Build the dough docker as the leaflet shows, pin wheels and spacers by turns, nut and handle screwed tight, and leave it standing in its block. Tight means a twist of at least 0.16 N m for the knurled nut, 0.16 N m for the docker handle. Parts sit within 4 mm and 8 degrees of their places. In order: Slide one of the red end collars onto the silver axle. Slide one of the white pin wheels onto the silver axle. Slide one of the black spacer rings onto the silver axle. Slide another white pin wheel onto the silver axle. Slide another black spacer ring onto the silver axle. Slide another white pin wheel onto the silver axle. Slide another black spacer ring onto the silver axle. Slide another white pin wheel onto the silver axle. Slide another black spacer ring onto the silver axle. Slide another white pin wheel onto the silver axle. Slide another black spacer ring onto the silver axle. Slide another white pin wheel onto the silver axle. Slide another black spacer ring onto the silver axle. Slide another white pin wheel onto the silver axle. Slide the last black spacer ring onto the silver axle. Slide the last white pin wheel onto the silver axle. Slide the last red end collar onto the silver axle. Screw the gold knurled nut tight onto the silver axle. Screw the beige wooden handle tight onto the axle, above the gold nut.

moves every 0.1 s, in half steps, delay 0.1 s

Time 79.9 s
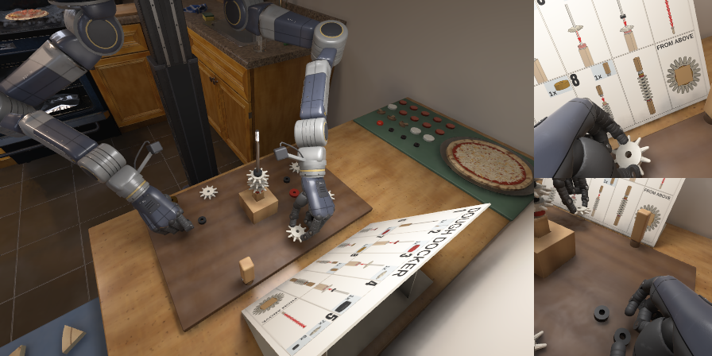C547 R447639343531591527566500425020t517522606i517571608m506544574r490540566l478539560e341582378 L521628332466592478446500584016t515475625i515433626m507456571r490460563l479461556e542557437

L498418545500512500500t501491498i501508498m500500497l500499498e528452542
L496416550500512500500t501490498i501509498m500500497r500499498l500500498
L496416550501512498500t501489498i501510498m500500497r500499498l500499498
L494416550503514499500t501488497i501512497m500500497r500499498l500499498
L489414545502514501500t501487497i501513497r499499498l500499498e512458542
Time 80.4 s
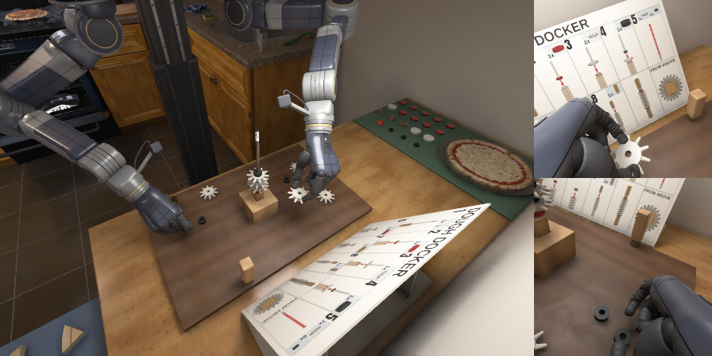C547 R447638343531591527566500425020t517522606i517571608m506544574r490540566l478539560e341581378 L520605344465592482455501590015t515475624i515433626m507456566r491459559l479459553e549544450

L484414543500514500500m500499498r499499498e507454535
L478414541500514500500l500499499
L475412537502514501500r500499499
L474414535503512499500
L470426529501512498500
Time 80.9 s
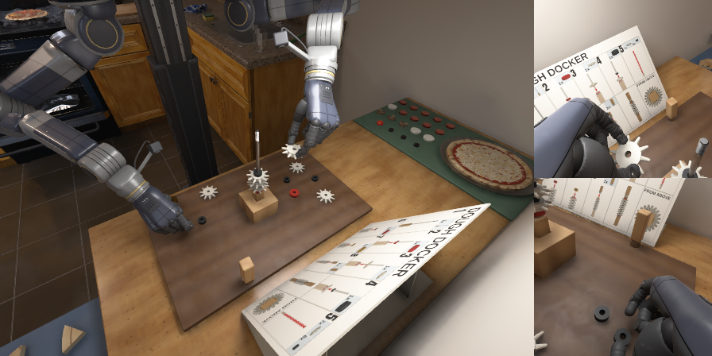C547 R447638343531591527566500425020t517522606i517571608m506544574r490540566l478539560e341582378 L516584355464592487466500594015t515475624i515433626m507455563r490458557l478458551e552533461

L465438522500510500500e500496504
L465454511500506500500m500500499r500499499e499500493
L468472504502504501500t501491498i501509498e498506484
L474486500t501492499i501508498e499512482
L481494498t501494499i501506499m500500502r500500501l501501501e500514485
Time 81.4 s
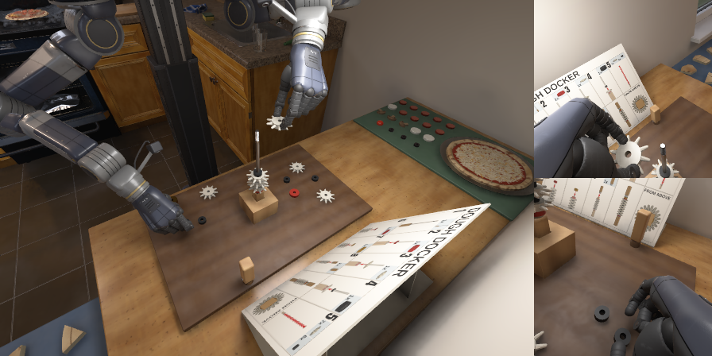C547 R447638343531591527566500425020t517522606i517571608m506544574r490540566l478539560e341582378 L507569359464593490473500596016t515475624i515433626m507455563r490457556l478458551e551530462

L489498500m500500503r500501502l501501502e499508491
Le500506496
Lm500501502r500501502
hold
L499498502
R499502502 L491498501
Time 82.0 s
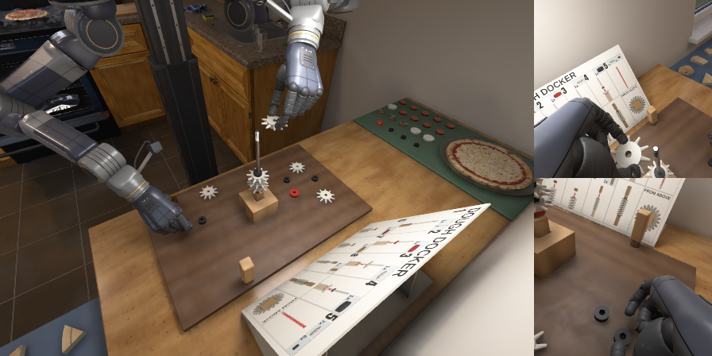C547 R447638343531591527566500425020t517522606i517571608m506544574r490540566l478539560e341582378 L505568359464593491473499596016t516475625i515432626m507456566r490458559l479459553e551532460

R499504502 L483500499
R497508501 L476500496
R497512501 L470500494
R497512503 L467502495
R497512503 L473502497
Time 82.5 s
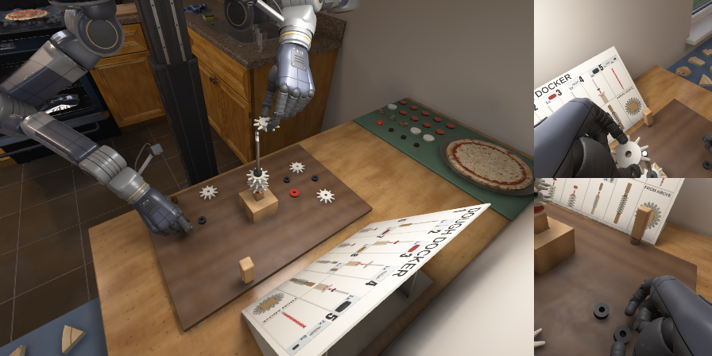C547 R447640343531591527566500425020t517522606i517571608m506544574r490540566l478539560e341582378 L500569357464593491473499596016t516475625i515432626m507456566r490459559l479459553e550531457

R499510502 L484504497
R499508502 L496508500e498498495
R501508503 L499508502
R501506503 L500508504
R499504502 L498508504
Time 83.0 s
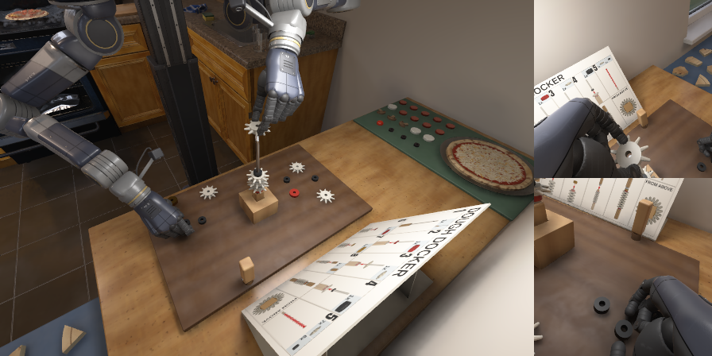C547 R446643343531591527566500425020t517522606i517571608m506544574r490540566l478539560e342584379 L496570356464593491473499596016t516475625i515432626m507456566r490459559l479459553e549530454

R499502502
L499500502
R499500502 L501500503
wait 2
R499500502t500504500i500496500 L499500502
Rt500505500i500495500 L499504502
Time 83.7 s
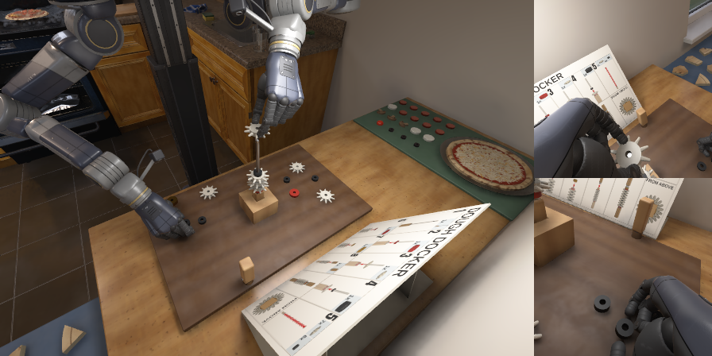C547 R446644343531591527566500425020t517522606i517571608m506544574r490540566l478539560e342584379 L496572356464593491473499596016t516475625i515432626m507456566r490459559l479459553e549531454

L499514502
Ri501495500 L498524504
Rt500502500i501495500 L498536504
Rt500502500i501495500 L501544503e503518499
Rt500503500i500495500 L501548503e503518499
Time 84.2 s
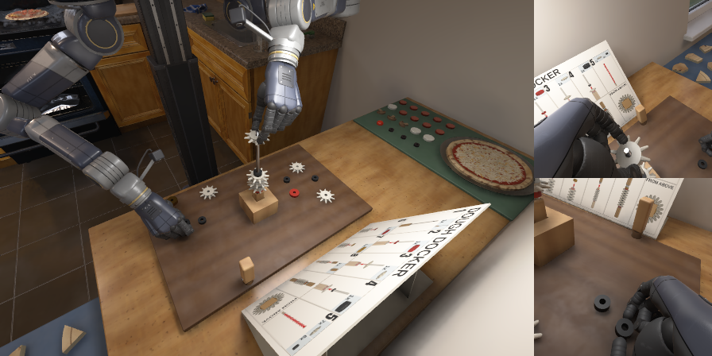C547 R446644343531591527566500425012t517527606i518564608m506543574r490540566l478539560e342584379 L495577356464593491474499596016t516475625i515432626m507456566r490459559l479459553e550534454

R502498501t500504500i500495500 L499552502t499494499i501507498m500500501l500501501e504526500
R502494501t500501500i500499500 L499550502e504526500
R501486503t500502499i500498498m500500499r500500499l501500499 L501548503e502526496
R498472504t500504498i501496497m500500497r500500497l501500497 L499546502498500499500t500493499e503524499
R498462504t500505498i501494497 L498542504e501520498
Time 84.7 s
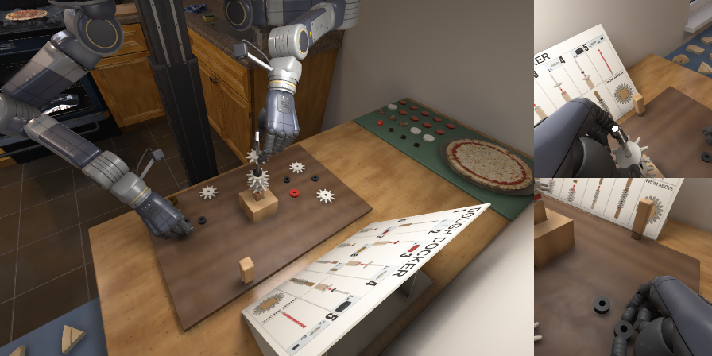C547 R446643342530591527566500425009t517529607i518561608m506543574r490540566l479539560e342583379 L496591356463593491474499596016t515476625i515433625m507456567r490459559l478460554e550540453

R501454503m500500497r500500497l501500497 L498532504
R501452503t500505498i501492497m500500497r500500497l501500497 L501522503
R499462502m500500497 L501514503
R499476502m500500497r500500497l500500498 L501508503
R501486503m500500497r500500497l500500498
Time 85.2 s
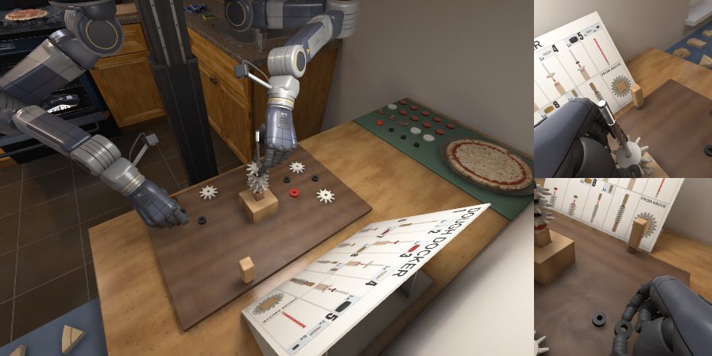C547 R446632342530592526566500425007t517530607i518561608m506544569r490540561l479539555e340579377 L496600356464593490474500596016t515475625i515433625m507456567r490459559l478460554e551544453

hold
Rm500500497r500501498l500501498 L499498502
hold
Lt501495499i501505499
R506492502m500501498r499501499l500501499e504492491 Lt500498500i500502500
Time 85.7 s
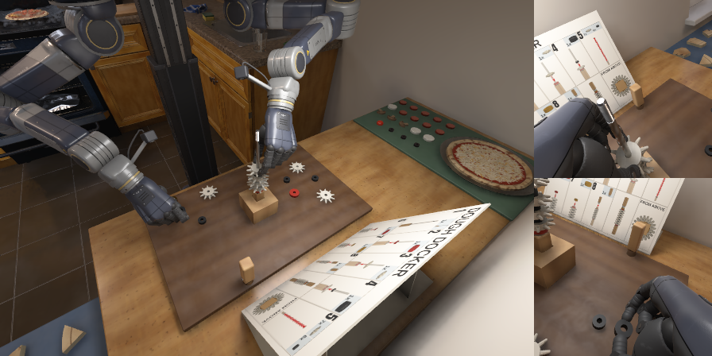C547 R446631343531591527566500425007t517530607i518561608m506544564r490541558l479540552e340579377 L496600356464593490474500596016t515475625i515433625m507456567r490459559l478460554e551544453

R511484505 L499500502t500501500i500499500
R519470506 Lt500502500i500498500
R528460505r500501499l500501499 L500500504t500504500i500497500
R534448506 L502494505t500505500i500496500
R538442508 L505490504t500508500i500491500m500500503r500500502l500500502
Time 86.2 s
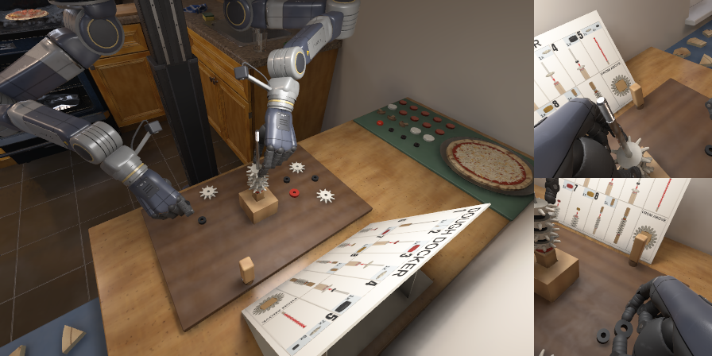C547 R450625343531591527566500425007t517530607i518561608m506545563r490542557l478541551e342577373 L496600356464593490474500596019t515478625i515431625m507456567r490459559l478460554e551544453

R540440508e531476459 L517484507m500500505r500502503l500501504
R540440508e533470458 L530482511m499500506r500502504
R541438506e535470458 L543488522t500501500l501501503
R543438507e537470459 L552500535r500500502
R542440509e538468462 L553518549499498502500m500500501r500500502l501500501
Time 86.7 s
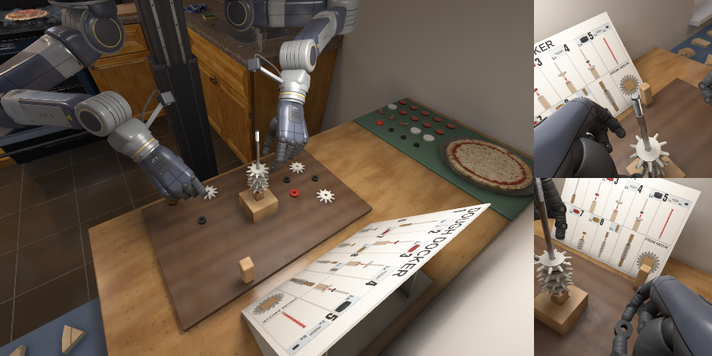C547 R463607344530591527566500425007t517530607i518561608m506545563r490542556l478542551e350570363 L504597360464593490473500596031t515485625i515422626m506457573r490461563l479461558e552543459

R540440508 L550534561l500500501
R540440508 L544546571499498502500r500499502e508528579
R541440506 L538554575499496502500e502528581
R539440506501498498500 L534558578e497528584
R539440506 L534558578499498502500e491528583
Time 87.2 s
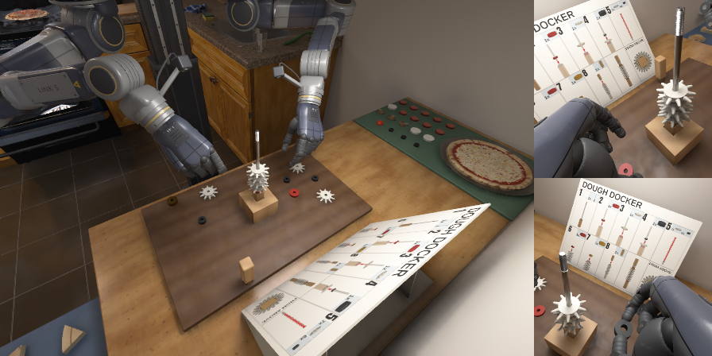C547 R474590346530591527566500425007t517530607i518561608m506545563r490542556l478542551e362560353 L516609378463592488471500596031t515485625i515422626m506457574r490460566l479461559e555549480

R538442508 L534558578499496502500
R539446510 L533558575
R538454514 L527558564500498500500
R534464517e544468488 L522558551502498501500
R529478519e538472492 L514554534
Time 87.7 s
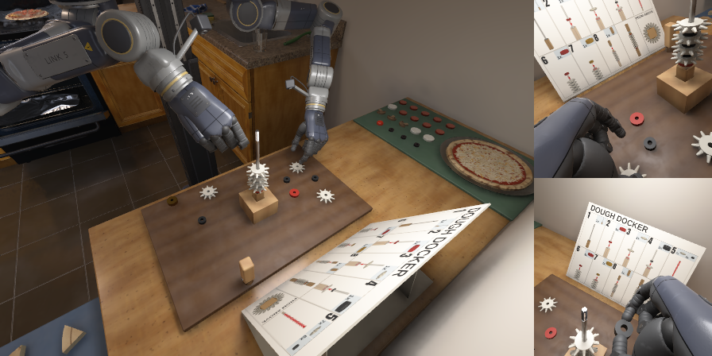C547 R485576349531591527566500425007t517530607i518561608m506545563r490542556l478542551e374551347 L525626397462591486468501595031t515485625i515422626m506457574r490460566l479461559e550558502

R523490518 L507546518500500500500
R515494515 L502532510
R509496510 L500520504
R502498505 L497508501
hold
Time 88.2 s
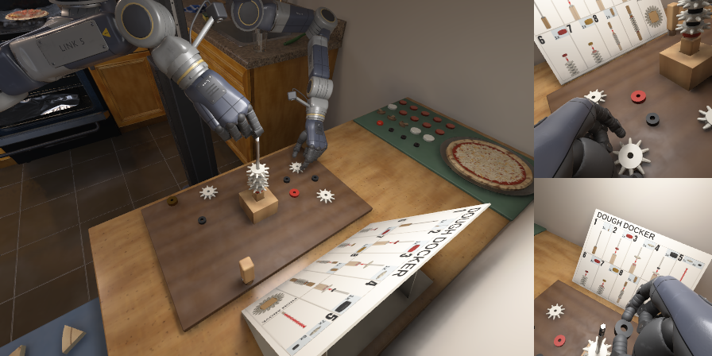C547 R491573352531591527566500425007t517530607i518561608m506545563r490542556l478542551e381547346 L527635401462591487468500595031t515485625i515422626m506457574r490460566l479461559e547563506

hold
hold
hold
R497500501 L498498499
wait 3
R503500508 L498502499500498500500
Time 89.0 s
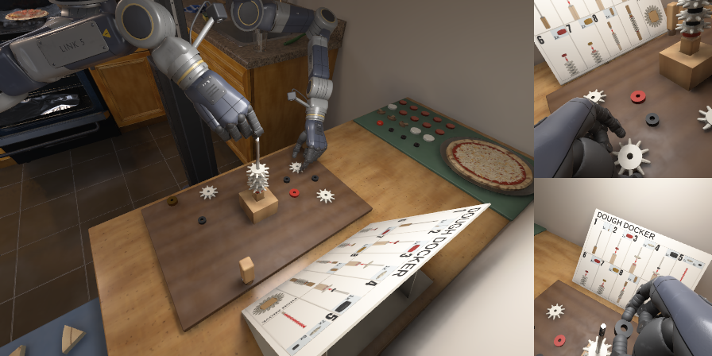C547 R491573352531591527566500425007t517530607i518561609m506545563r490542556l478542551e381547346 L527635400462591487468500595031t515485625i515422626m506457574r490460566l479461559e548563506

R510500513 L498504499
R516500518 L498508499500498500500
R520502519 L499510497500496500500
R513504514 L499510497
R506506507 L498508499
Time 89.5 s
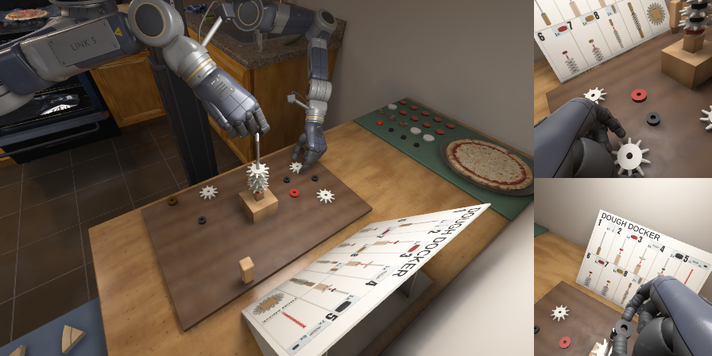C547 R494574356531591527566500425007t517530607i518561609m506545563r490542556l478542551e385547345 L527637400462591486466500594031t515485625i515422626m506457574r490460566l479461559e547565505

R498508504 L497506501
R497510501 L497506501
R497508501 L497506501
R497504501
R497502501
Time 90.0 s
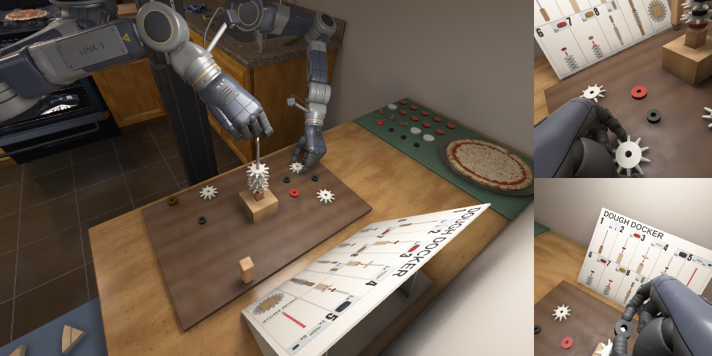C547 R495576356531591527566500425007t517530607i518561609m506545563r490542556l478542551e386548345 L527640400462591486466500594031t515485625i515422626m506457574r490460566l479461559e547567505

L497500501t500499499
hold
hold
R497500501 Lt500496500i500504500
R497504501 L499500502t500495500i500505500
R499510502 Li500505500
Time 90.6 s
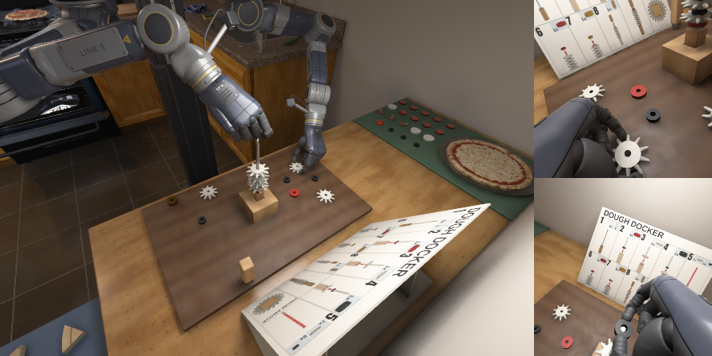C547 R495577356531591527566500425007t517530607i518561609m506545563r490542556l478542551e386549345 L527640400462591486466500594030t515484624i515422626m506457574r490460566l479461559e547567505

R499516502e500502500 Lt500496500i500505500
R497524501 Li500505500e505494493
R497530501 L498498499t499496500i500506500
R497536501 Lt499496500i500506500
R497542501 L497498501t500496500i500506500
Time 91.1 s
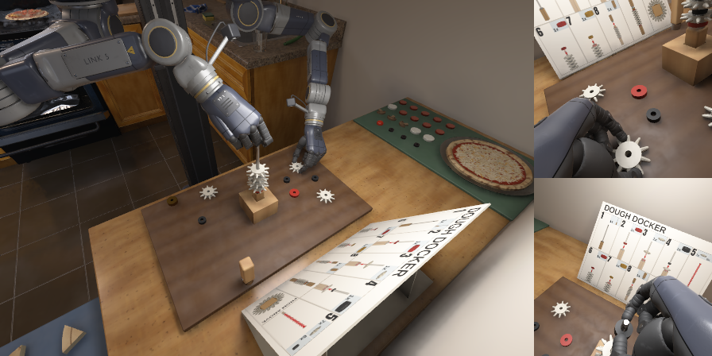C547 R495582356531591527566500425007t517530607i518561609m506545563r490542556l478542551e385550345 L527640400462591486466500594022t516480624i515429626m506457574r490460566l479461559e548566504

R497540501 Lt500495500i500507500
R497540501 Lt500495500i500508499
R497540501 L497494501t500494500i501510499
R497540501e497516503 L497488501t500493500i501510499
R497534501 L497474501t500493498i501507498
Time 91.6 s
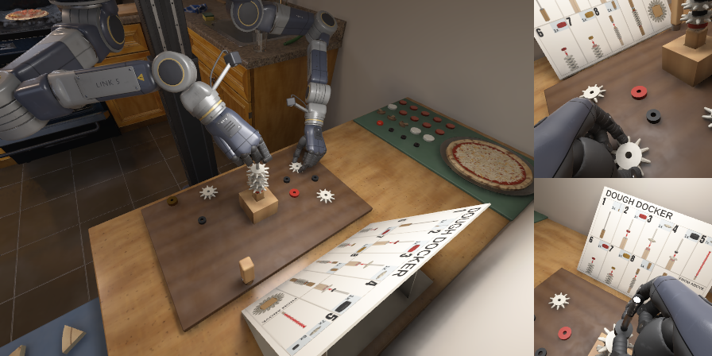C547 R495593356531591527566500425007t518530607i518561609m506545563r490542556l478542551e385558346 L527639400462591486466500594018t515478625i515432626m506457574r490460566l479461559e548566505

R497528501 L497462501t500488497i501511497m500500498r500500498l500499498
R497522501 L497454501t501484496i502514495m500500497r500500497l501500497
R499516502 L497452501l501499497
R497510501 L497462501i502515496m500500497r500500497l501499497
R497504501 L497474501t501489498i501510498m500500497r500500497
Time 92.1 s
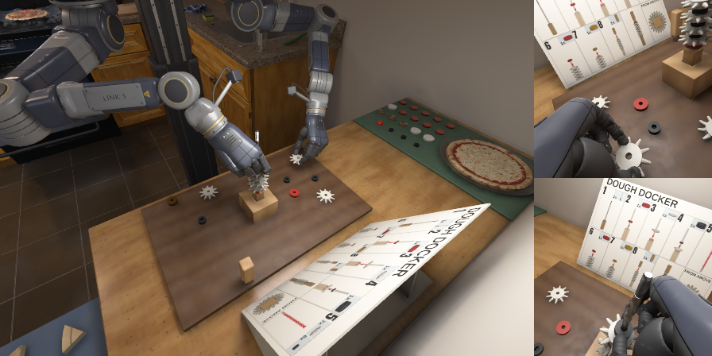C547 R495602356531591527566500425007t518530607i518561609m506545563r490542556l478542551e384562347 L527629400462591486466500594017t515478625i515435626m506456571r490460564l479461557e548560506

Lt501492499i501507499m500500497l500500498
L500496500i501508498m500500497r500500497l500500498
Lr499499498
L497498501t501491498
R497500501t499503498i501494497r500501500 L496496500
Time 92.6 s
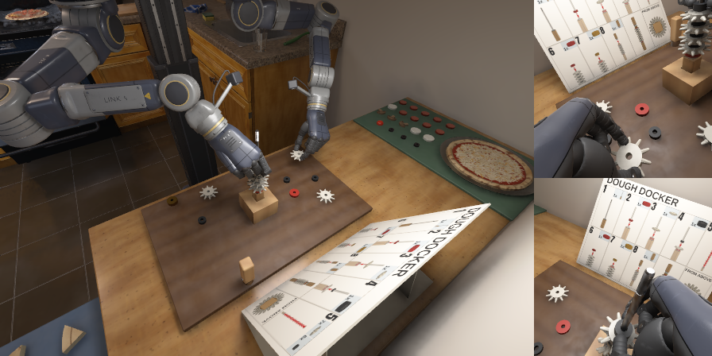C547 R495603356531591527566500425007t518530607i518561609m506545563r490542556l478542551e384562347 L527626400462591486466500594018t515478625i515435626m506456567r490460559l479460554e548559507

Rt500501499i501498499 L495490496e506490492
R497502501t500499500i500501500r500499500 L493482491500498500500
Rt500497500i500502500r500499500 L488468482500496500500
Rt500496501i499503500 L484456476500494500500
R493496497t499495500i499504500 L479444467501494498500
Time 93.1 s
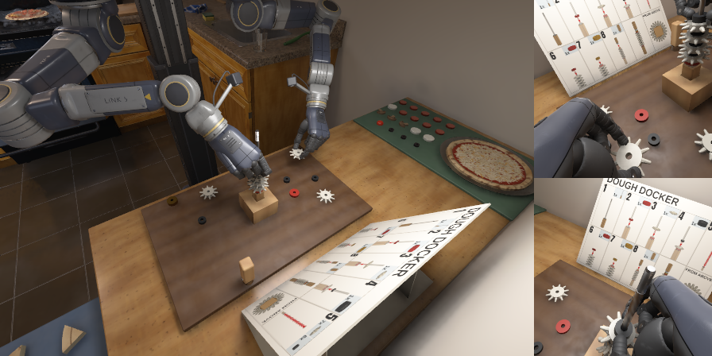C547 R495603356531591527566500425009t517529607i518563609m506545563r490542556l478542550e384563347 L526622397462591485464500593017t515478625i515435626m506456567r490459559l479460553e550556505

R486494492t499494499i499508499m500499505r500500503l500498503 L477436462501492498500e516474457
R477494484t499496499m500498507r500499503l500499503 L477432462501492498500e515470454
R464496476m500498508r500499507l501498506 L477432462500492500500e513468453
R453504472i500501500m500500506l501499503 L475432461500492500500e512466451
R445516472m500501504l500500502 L475432461501492498500e510464450
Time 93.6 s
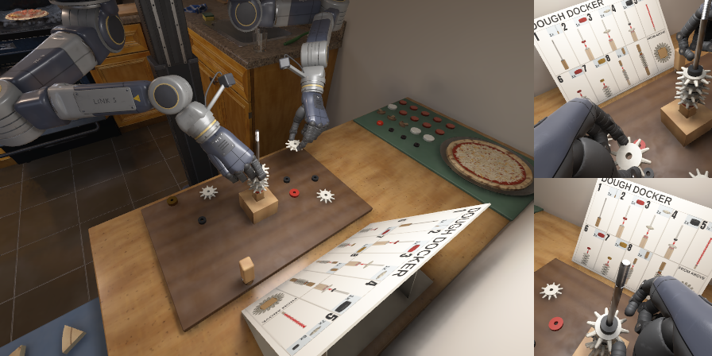C547 R492602353531591527566500425019t516522606i517571608m506543568r490541559l478541553e378562348 L521607388464592484458500591017t515478625i515435626m506456567r490459559l479460553e553549494

R438536478m500501503r500500502l500500502 L477432462501492498500e506460446
R436550486r500500502e438522528 L477434462500494500500e503460447
R434560492r500500502e440524533 L477432462498494499500e501460446
R435566494499502502500l500500502e442530538 L479434463499492497500e496458448
R436568497e446530540 L476436464501492498500e494470443
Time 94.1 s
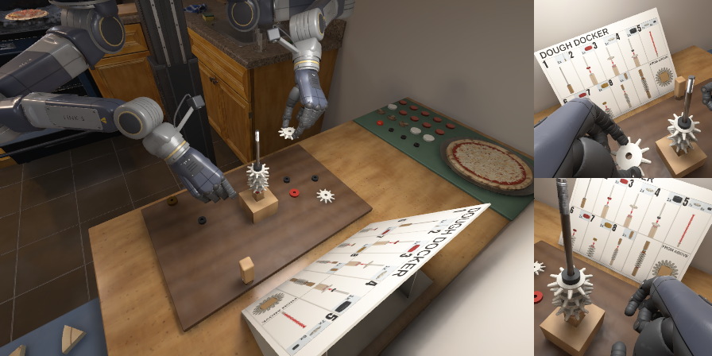C547 R474613347531591527566500425020t516522606i517571608m506543574r490541565l478540558e361567355 L515586376466592481451500587017t515478625i515435626m506456567r490459559l479460553e554538480

R439568496e450524540 L476436464500492500500e495490441
R450566496e463522536 L474446465500494500500e489492443
R461562499e475520528 L472458469501496498500
R474554500e488518519 L472472473
R485544500e497518512 L472482479500498500500
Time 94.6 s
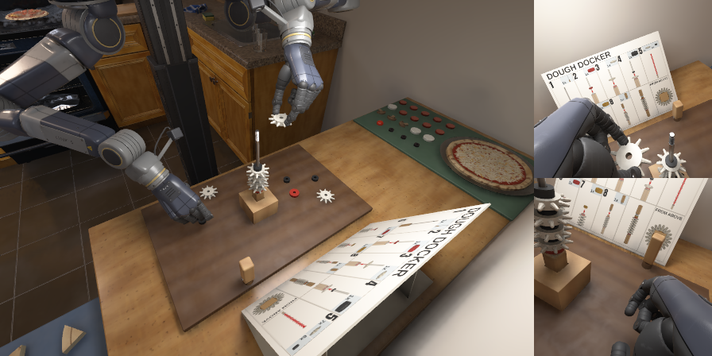C547 R460630346531591527566500425020t516522606i517571608m506543574r490541566l478540559e349574366 L509572366468593480446500584017t515478625i515435626m506456567r490459559l479460553e552531465

R495532502e502514505 L479492487
R499520502 L487496495
R501508503 L494498499
hold
hold
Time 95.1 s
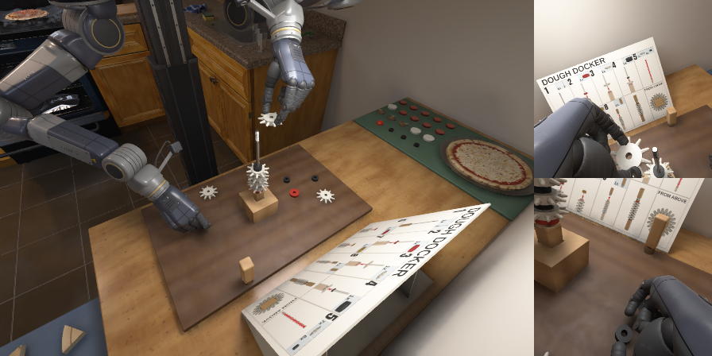C547 R457640345530591527566500425020t516522606i517571608m506543574r490541566l478540559e349578368 L503568361469593480445500583017t515478625i515435626m506456567r490459559l479460553e550529459

hold
hold
hold
R502498501 L500500504
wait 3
R499500502 L493500497
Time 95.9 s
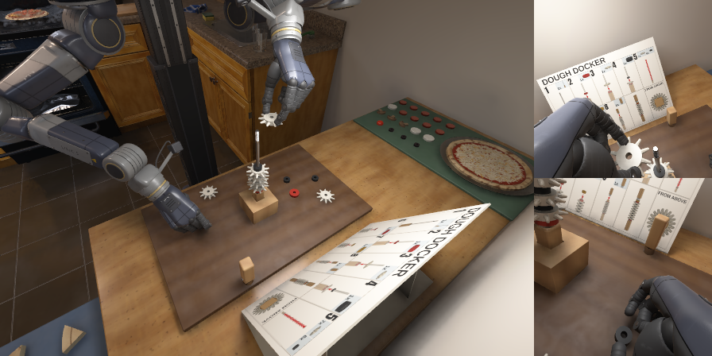C547 R458640345530591527566500425020t516522606i517571608m506543574r490541566l478540559e349578367 L503569362469593479445500583017t515478625i515435626m506456567r490459559l479460553e550529459

R497504501 L486500492
R497506501 L479500487
R497508501 L474500485
R497508501 L474500485
R497506501 L478502486
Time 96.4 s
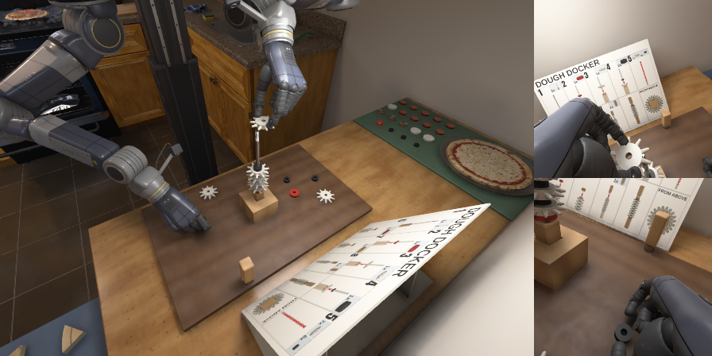C547 R457642345530591527566500425020t516522606i517571608m506543574r490541566l478540559e349578368 L498569358469593480445500583017t515478625i515435626m506456567r490459559l479460553e549529454

R499506502 L487506495
R501506503 L496508500
R500504504 L499508502
R498504504 L499508502
R499504502 L499506502
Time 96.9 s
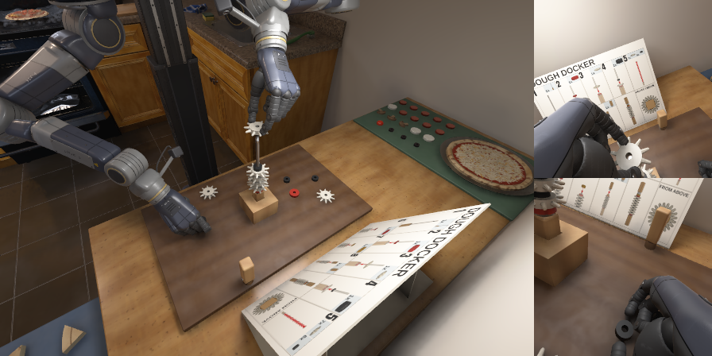C547 R457644345530591527566500425020t516522606i517571608m506543574r490541566l478540559e349579368 L496571356469593480445500583017t515478625i515435626m506456567r490459559l479460553e547530450

L499504502e501496503
hold
R499500502
L500498504
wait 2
Rt501500500
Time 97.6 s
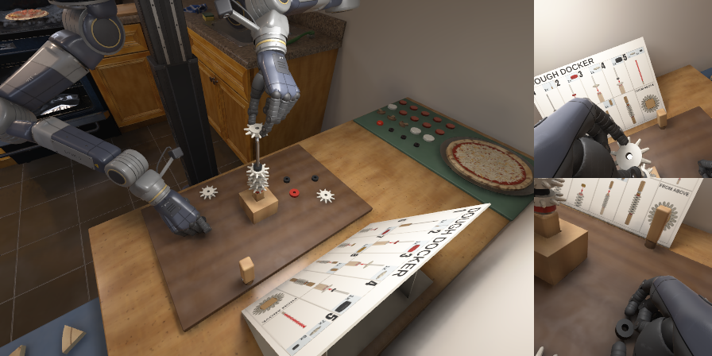C547 R457644345530591527566500425020t516522606i517571608m506543574r490541566l478540559e349579368 L496572356469593479445500583017t515478625i515435626m506456567r490459559l479460553e547529450

Rt501505500i500495500 L499500502
R501502503 L499502502
Ri500495500 L499508502
R499500502i501495500 L499514502
Rt500502500i501495500 L501524503
Rt500502500i501495500 L501532503
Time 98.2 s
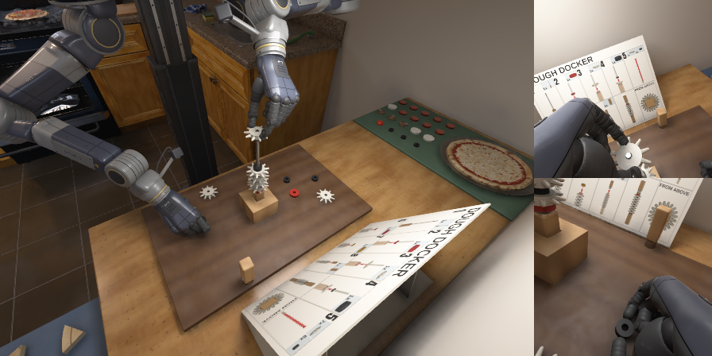C547 R457644345530591527566500425012t518527606i518565608m506543574r490541566l478540559e349579368 L496574356469593479445500583017t515478625i515435626m506456567r490459559l479460553e548530450

R501498503t500503500i500495500 L501538503
Rt500504500i500495500 L498542504t499491498l500500501
R501496503t500500499i500499499 L498544504e502518496
R499492502t500502499i501497498m500500499r500500499l501500499 L499544502e502520496
R499482502t500505498i501495497m500500497r500500497l501500497 L499540502e502522496
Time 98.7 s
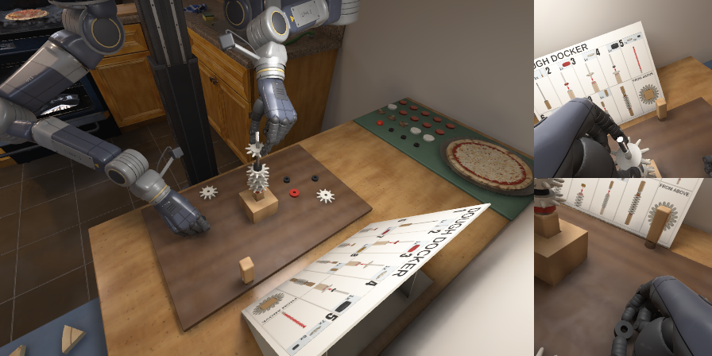C547 R457644345530591527566500425009t517528607i518561609m506543574r490541566l478540559e349579368 L496585356469593480445500583017t515478624i515435626m506456567r490459559l478460554e549536450

R499468502t500503499i500497498 L498536504e503520499
R501456503t500501499i500498499m500500497r500500497 L500530504e501516498
R500452504m500500497r500500497l500500498 L501522503t501491499
R500456504m500500497 L499514502
R499468502m500500497r500501498l500501498 L499508502
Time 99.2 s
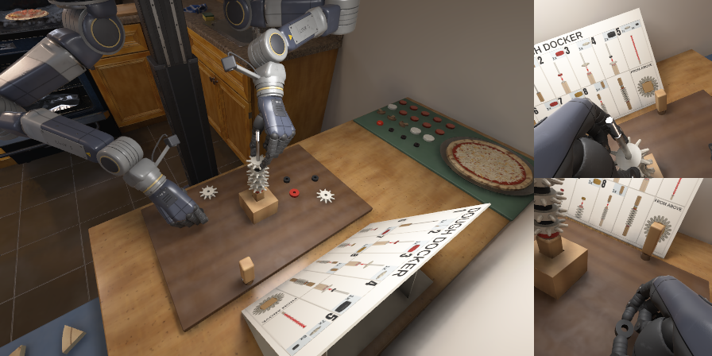C547 R457634345530592526566500425008t517529606i518562608m507544569r490540561l479540556e348575367 L496595356469593480445500583017t514478625i515435626m506456567r490459559l478460554e549541449

R499482502
R501492503
R501496503
hold
hold
R504492502 L498500504t501495499i501504499
